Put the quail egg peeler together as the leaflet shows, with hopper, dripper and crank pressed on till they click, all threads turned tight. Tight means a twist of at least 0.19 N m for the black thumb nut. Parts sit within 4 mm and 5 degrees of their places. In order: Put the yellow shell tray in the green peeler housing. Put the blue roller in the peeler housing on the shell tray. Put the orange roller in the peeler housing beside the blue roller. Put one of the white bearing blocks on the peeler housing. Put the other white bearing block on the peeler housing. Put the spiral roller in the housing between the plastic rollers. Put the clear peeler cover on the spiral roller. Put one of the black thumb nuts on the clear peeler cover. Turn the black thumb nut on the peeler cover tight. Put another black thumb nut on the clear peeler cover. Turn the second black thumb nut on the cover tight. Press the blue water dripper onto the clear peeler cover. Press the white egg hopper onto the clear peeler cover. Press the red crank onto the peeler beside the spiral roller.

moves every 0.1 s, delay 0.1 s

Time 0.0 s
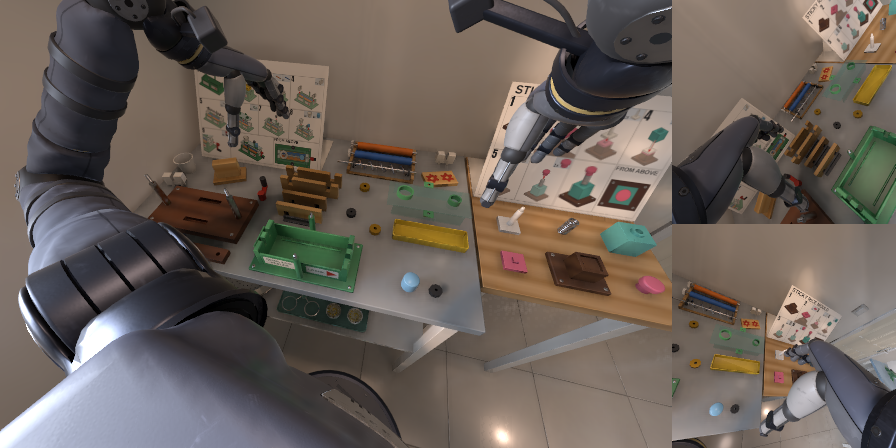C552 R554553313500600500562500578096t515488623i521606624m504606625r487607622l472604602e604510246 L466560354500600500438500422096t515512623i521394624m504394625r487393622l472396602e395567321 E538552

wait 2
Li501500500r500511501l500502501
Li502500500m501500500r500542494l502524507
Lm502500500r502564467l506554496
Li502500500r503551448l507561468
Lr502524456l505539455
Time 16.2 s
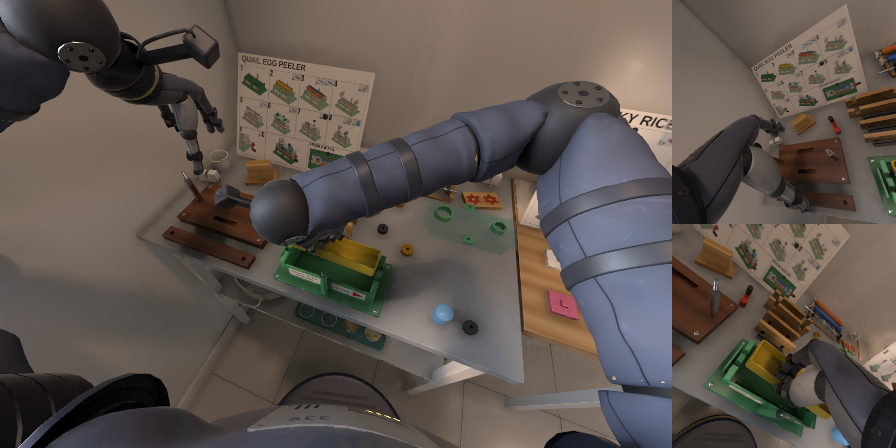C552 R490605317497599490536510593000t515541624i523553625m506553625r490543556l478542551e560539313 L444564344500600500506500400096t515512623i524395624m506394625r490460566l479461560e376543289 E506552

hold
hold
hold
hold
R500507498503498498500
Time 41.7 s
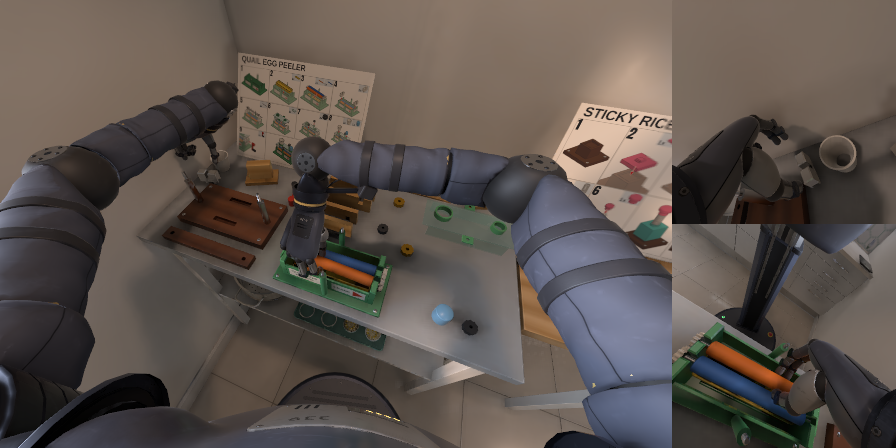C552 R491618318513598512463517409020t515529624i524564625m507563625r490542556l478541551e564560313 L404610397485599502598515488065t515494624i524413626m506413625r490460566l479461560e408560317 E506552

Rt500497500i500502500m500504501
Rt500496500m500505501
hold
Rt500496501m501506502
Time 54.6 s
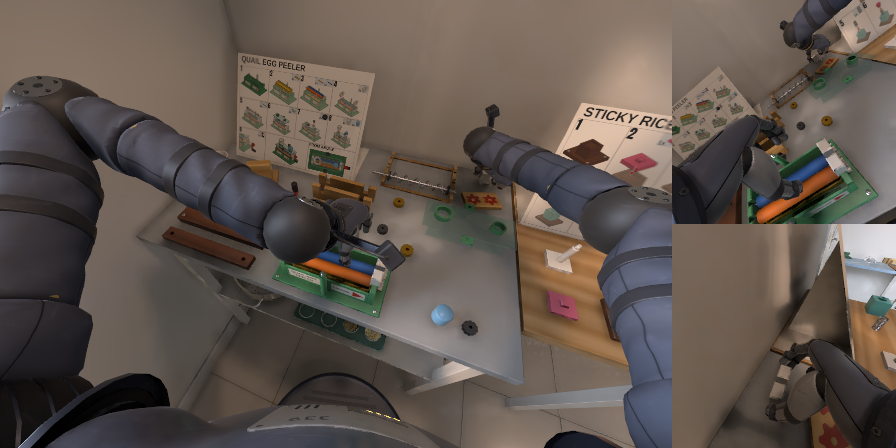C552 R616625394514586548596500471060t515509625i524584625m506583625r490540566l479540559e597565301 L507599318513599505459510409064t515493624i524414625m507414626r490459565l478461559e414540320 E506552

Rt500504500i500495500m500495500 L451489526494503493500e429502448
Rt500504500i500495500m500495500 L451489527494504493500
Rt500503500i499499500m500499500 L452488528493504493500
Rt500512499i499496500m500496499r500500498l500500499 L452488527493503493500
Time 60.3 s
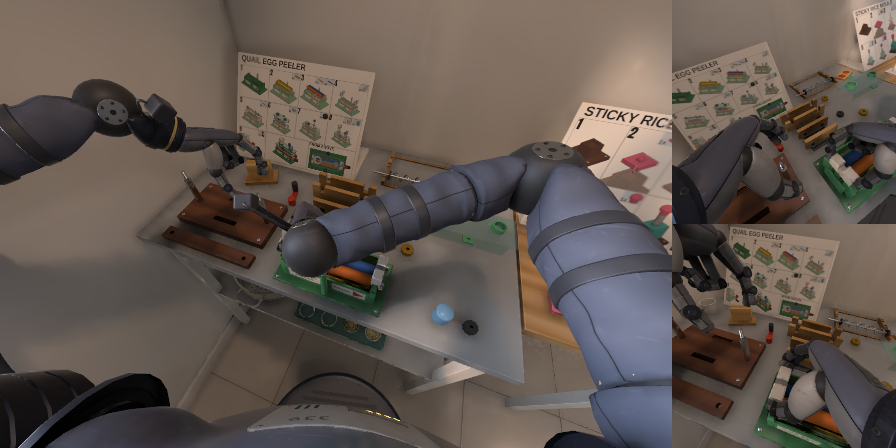C552 R476608328453586517535501594050t515513624i524579625m506579625r490543556l478542551e567556313 L455586346537591478448500414064t515493624i524414625m507414626r490460566l478461559e370546278 E506552

R500509500
R499506500
R500503500
hold
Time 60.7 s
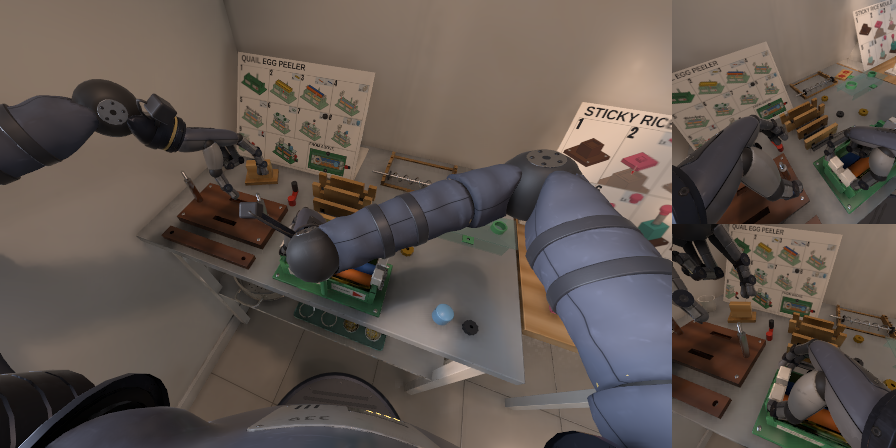C552 R476612328452586517535501594050t515513624i524579625m506579625r490543556l478542551e567559312 L455586346537591478448500414064t515493624i524414625m507414626r490460566l478461559e370546278 E506552

hold
hold
Rt500512499i500494500m500494499
R500500500t499500500i500499500m500499500
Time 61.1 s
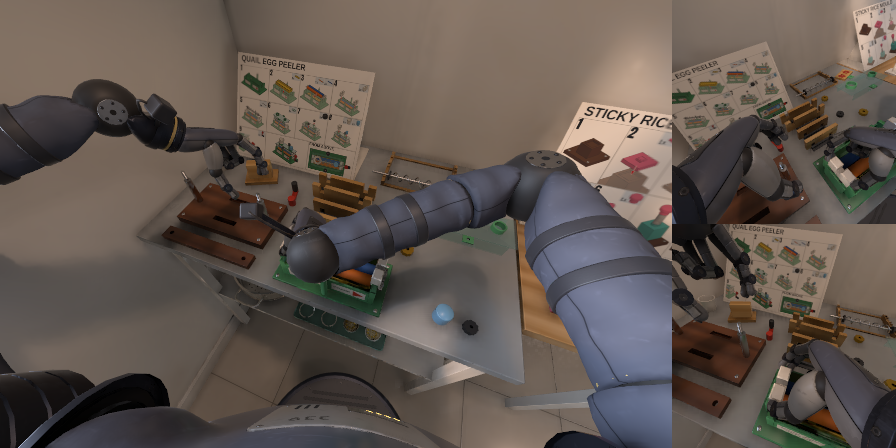C552 R476612328452586517535501594050t515513624i524579625m506579625r490543556l478542551e567559312 L455586346537591478448500414064t515493624i524414625m507414626r490460566l478461559e370546278 E506552

Rt500498500i500501500m500501500
Rt500498500i500503500m500503500
Rt500497500i500504500m500504500
Rt500495500i500506500m500506500r500499502l500499501
Rt500497500r500496503l501497503
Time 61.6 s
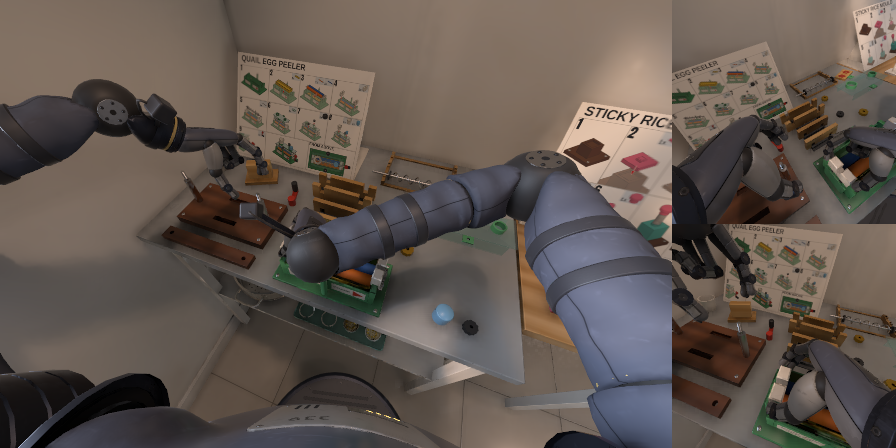C552 R476612328452586517535501594058t515509624i524582625m506582625r490543556l478542551e567559312 L455586346537591478448500414064t515493624i524414625m507414626r490460566l478461559e370546278 E506552

Rr500499505l500498505
R502496499r500499504l500499503
R506490498r500500506l500500502e506491500
R509484497r500499505l501500502e509486500
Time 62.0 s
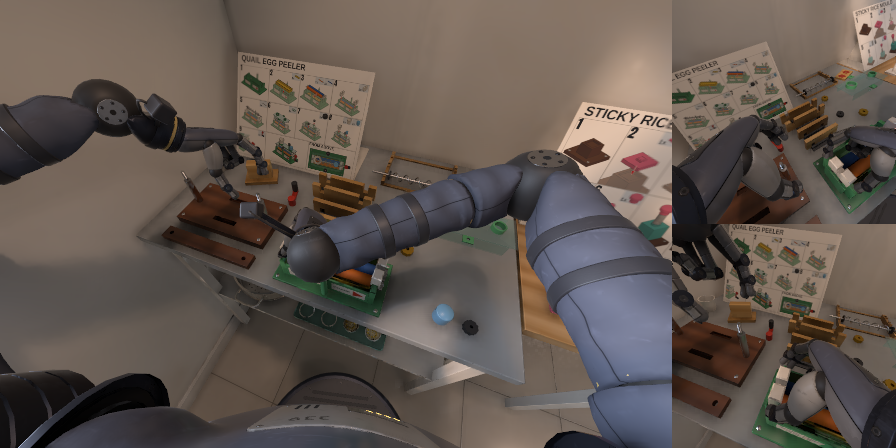C552 R476611327452586517535501594064t515507624i524586625m506586625r490541561l478539555e567559312 L455586346537591478448500414064t515493624i524414625m507414626r490460566l478461559e370546278 E506552

R509480497
R507479497r500500502
R505479498l500500502
R502484499
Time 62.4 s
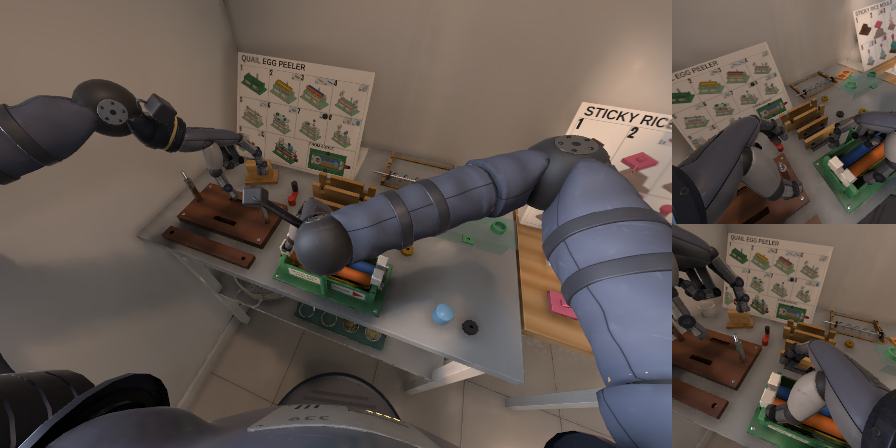C552 R479604327452586517535500594064t515507624i524586625m506586625r490540565l479539557e571553312 L455586346537591478448500414064t515493624i524414625m507414626r490460566l478461559e370546278 E506552

R500491500l500500502
hold
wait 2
Ri499501500
Rt500496501i498505501m499491498
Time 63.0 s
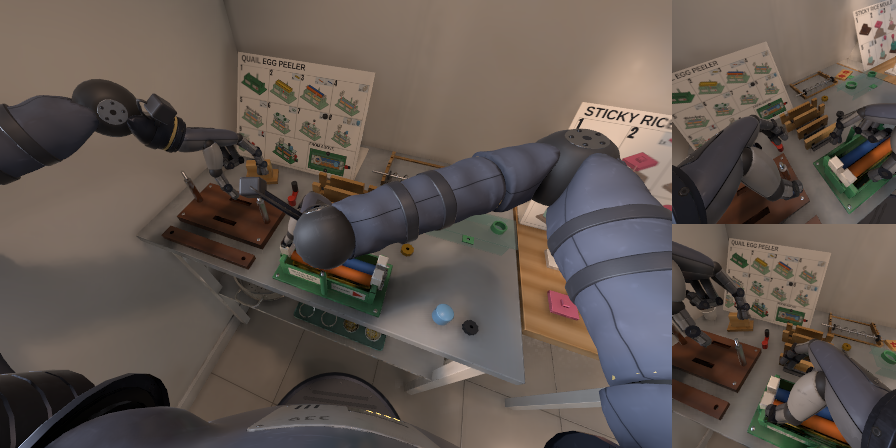C552 R480600326452586517535501594064t515507624i524586625m506586625r490540566l479539559e571551312 L455586346537591478448500414064t515493624i524414625m507414626r490460566l478461559e370546278 E506552

Rt500490500i495512500m498470483
Rt500484499i493516499m499461464
Rt500485498i493513498m501470454
Ri496507498
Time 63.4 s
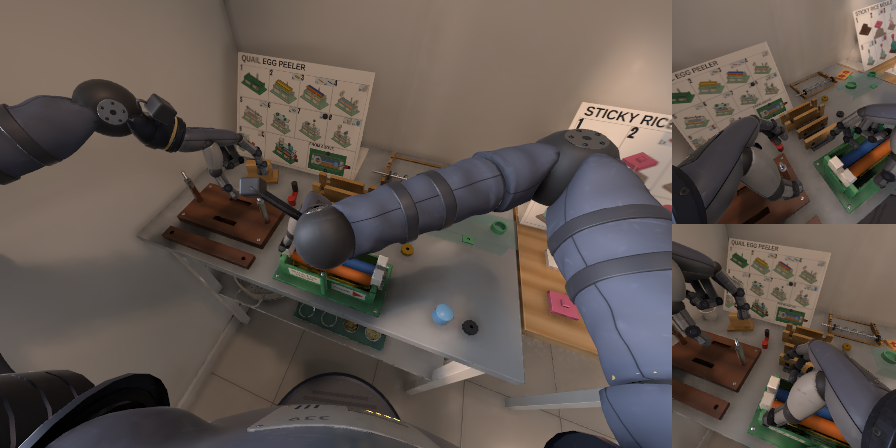C552 R480600326452586517535501594067t515494624i518602625m505550599r490540566l479539559e572551312 L455586346537591478448500414064t515493624i524414625m507414626r490460566l478461559e370546278 E506552

hold
Rm500499496
hold
R504500504500500499500t500507502i500493502m500500499
R513500511499499497500t500511502i500489502e514493497
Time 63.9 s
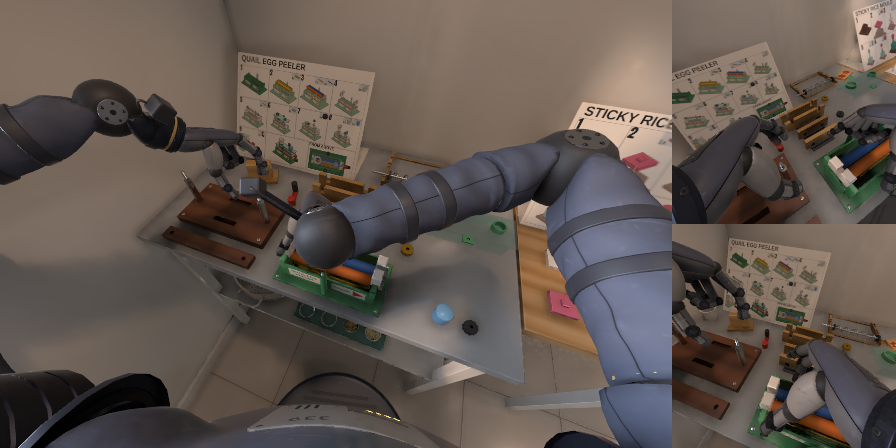C552 R480600326452586517535501594072t515488623i515606624m506544575r490540566l479539559e571551312 L455586346537591478448500414064t515493624i524414625m507414626r490460566l478461559e370546278 E506552

R524499520499497496500t500510501i500489501e527490494
R533498528499496494500t500511500i500488500e536490490
R539499532499496493500t500509499i500490499e537489488
R540499534498496492500t500510500i500489500e535489486 L500500500e499501499
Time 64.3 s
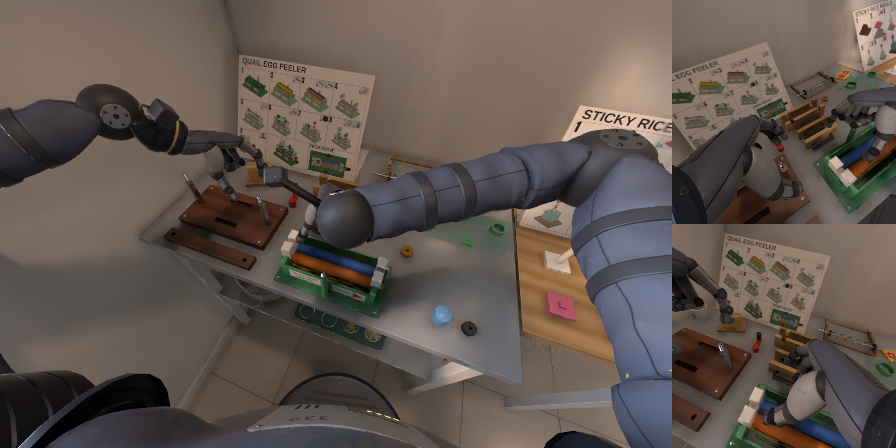C552 R487601332456589515532500595055t515499625i515594626m506544574r490540566l479539559e582549309 L456588346537590478448500414064t515493624i524414625m507414626r490460566l478461559e370546278 E506552

R539499534498496492500t500511500i500488500e532489486
R539501533499496492500t500512500i500487500e528492486
R539501534499495492500t500510500i500489500
R540506533498496492500t500509500i500495500
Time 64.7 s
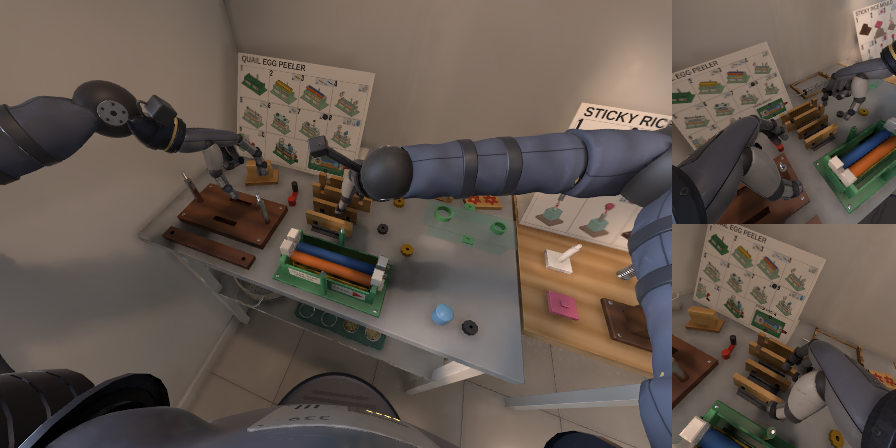C552 R507600348467594510525499597032t515513625i515577625m506544574r490540566l479539559e595544304 L455587346537591478448500414064t515493624i524414625m507414626r490460566l478461559e370545278 E506552

R539508534499496493500t500499500i500498500
R539509534499496493500t501506499i501491498m500500498r500500499l500500499e512497492
R539509533499496492500t500503500i499499500m501500500r500500501l501500500
R539507533499496492500t500508499i500494499m500500499r500500499
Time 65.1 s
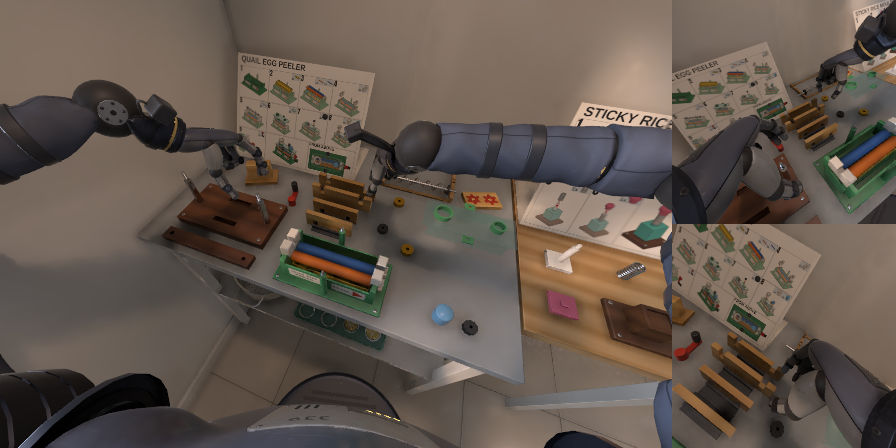C552 R524603363477597505519499598023t515519624i516570625m506544574r490540566l479539559e602543299 L455587346537591478448500414064t515493624i524414625m507414626r490460566l478461559e370545278 E506552

R538509533499496492500t499501500i499503501m500500501r500500501l500500501
R539509533499496492500
R539509533499496492500
R538509532499496492500t500499500e496503503
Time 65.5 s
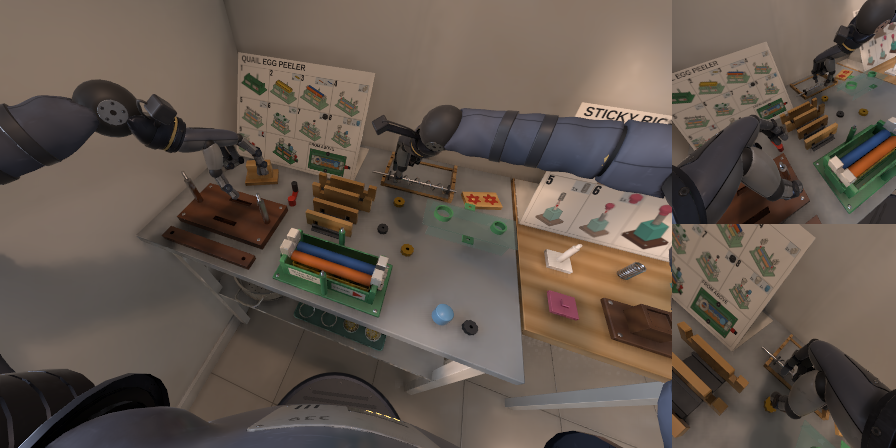C552 R541607377489599502512499599017t515524624i515569625m506543574r490540566l479539560e603544298 L455587346537591478448500414064t515493624i524414625m507414626r490460566l478461559e370545278 E506552

R534508529499496493500e494502504
R526506522499497495500
R516504514500498497500
R508501507
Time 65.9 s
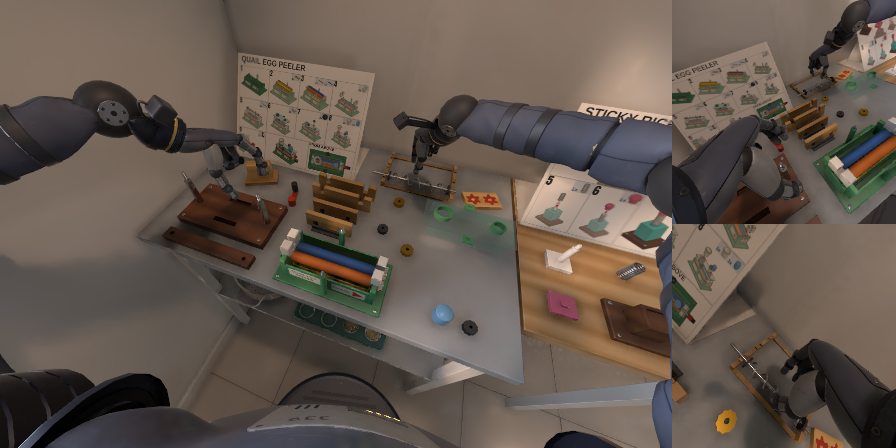C552 R555610388498600500507500600018t515523624i515570625m506544574r490540567l478539560e601545300 L455587346537591478448500414064t515493624i524414625m507414626r490460566l478461559e370545278 E506552

hold
R501499500500500499500
R500500500
hold
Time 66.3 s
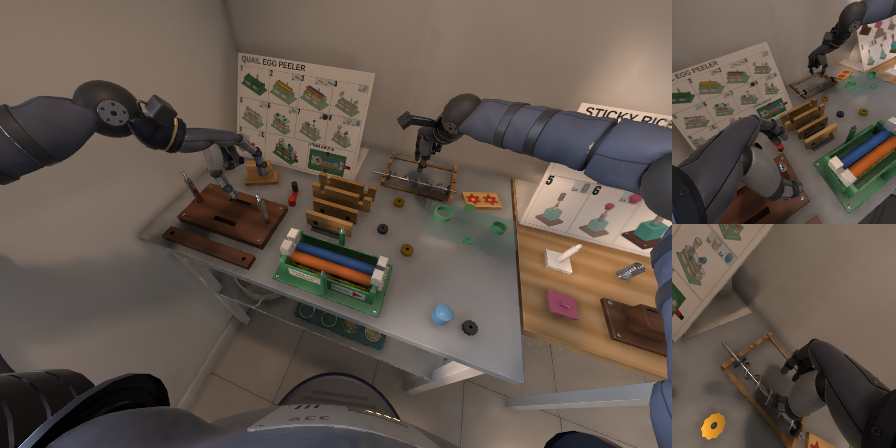C552 R558611391500600500506500600019t515523624i515570625m506544574r490540567l478539560e601546300 L455587346537591478448500414064t515493624i524414625m507414626r490460566l478461559e370545278 E506552

hold
R499514499
R499527499501499500500
R499533500
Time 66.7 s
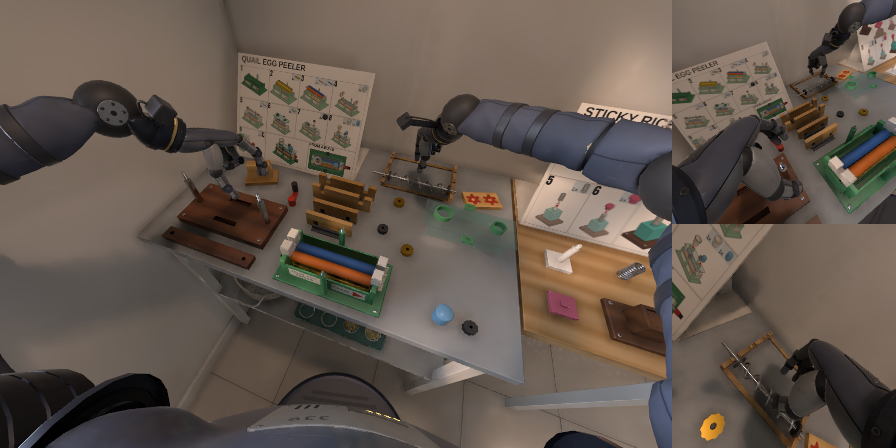C552 R558613391500600500506500600019t515523624i515570625m506544574r490540567l478539560e600547301 L455587346537591478448500414064t515493624i524414625m507414626r490460566l478461559e370545278 E506552

R500531501e495512503
R500525500e495510503
R500517499t500504500i500495500
R500509499
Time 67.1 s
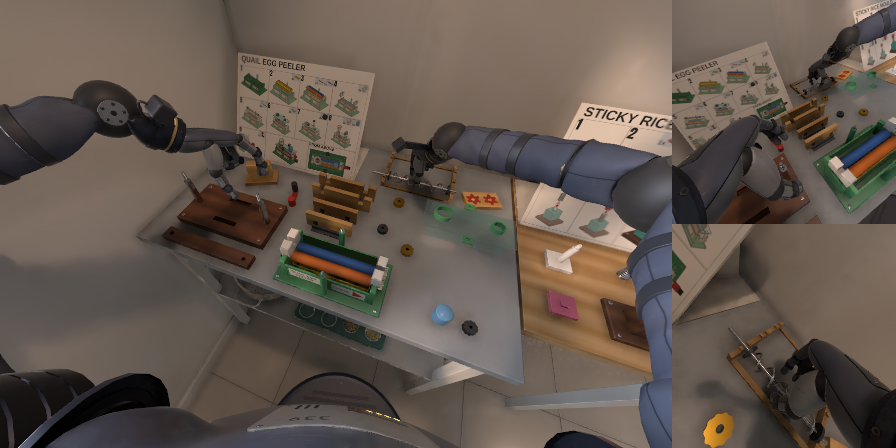C552 R558626391500600500505500600019t515523624i515570625m506544574r490540567l478539560e598553302 L455587346537591478448500414064t515493624i524414625m507414626r490460566l478461559e370545278 E506552

Rt500504500i500494500
Rt500504500i500494500
Ri500494500
R500499500t500503500i501494500
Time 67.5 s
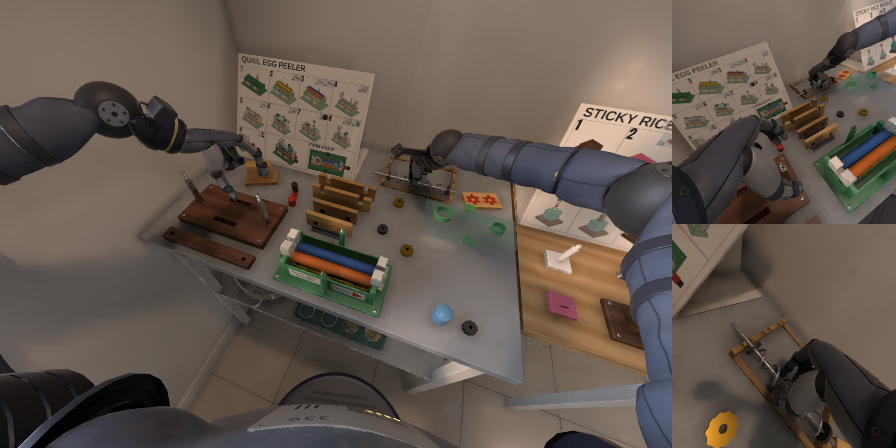C552 R558629391500600500505500600011t515528624i515564626m506543574r490540567l478539560e598555302 L455587346537591478448500414064t515493624i524414625m507414626r490460566l478461559e370545278 E506552

Rt500504500i501494500
Ri501494500
Rt500504500i501494500
Rt500504500i500499499
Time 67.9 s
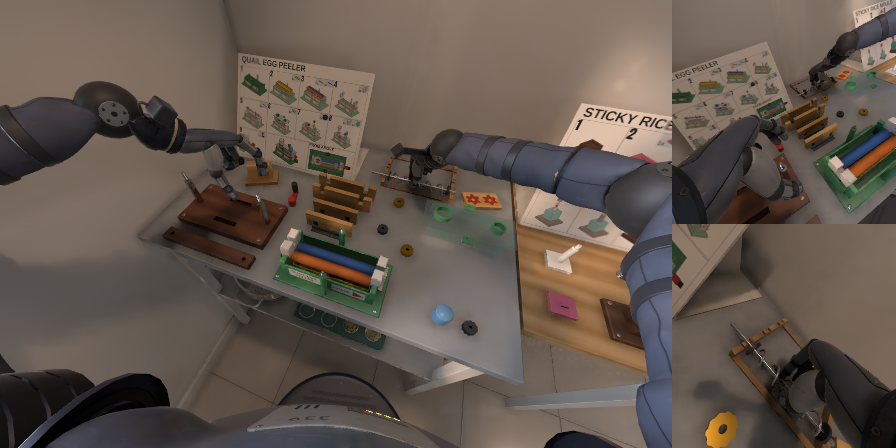C552 R558629391500600500505500600003t515532624i516557626m506544574r490540567l478539560e598555302 L455587346537591478448500414064t515493624i524414625m507414626r490460566l478461559e370545278 E506552

Rt500504500
Rt500502500
Rt501506498i502489497m500500499r500500499l501500499
Rt501513495i503480494m500500497r500500497l501500497
